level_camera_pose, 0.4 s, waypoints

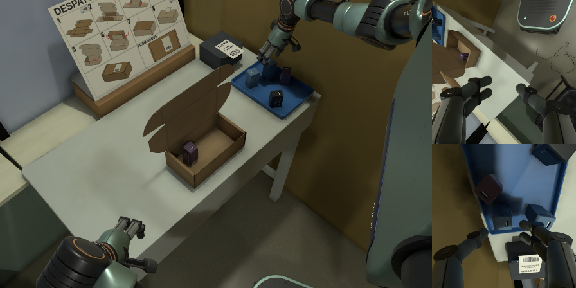R 212 832 1006, -14 97 17, -76 0 -65, 52, tips 0 -35 145, 12 34 146, -12 34 146. L -147 696 269, 11 87 48, -20 49 -85, 40, tips 0 29 145, 12 -28 146, -12 -28 146. Base. Camera 926, 2 80 60, 100 -3 0
R553708502486597517424500435052t500500500i500500500m500500500 L463674317511587548480549415040t500500500i500500500m500500500 B500500500

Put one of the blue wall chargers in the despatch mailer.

R554716502484597516427499431053 L463674317511587548480549415039i500501500m500501500
